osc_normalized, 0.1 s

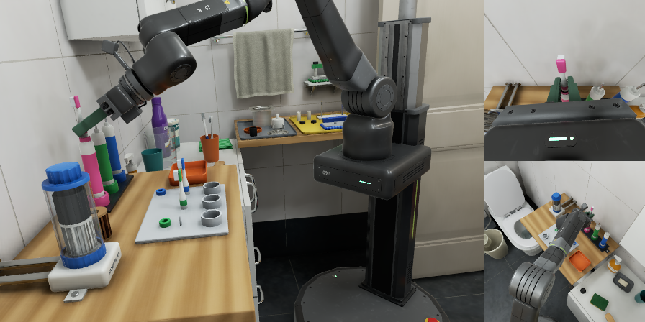R 815 -207 175, 70 -50 -51, -58 -81 1, 13. Camera 1050 515 313, -64 -70 -32, -72 69 -7

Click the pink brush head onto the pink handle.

[-0.002, 0.002, -0.001, 0.000, 0.000, 0.000, 0.39]
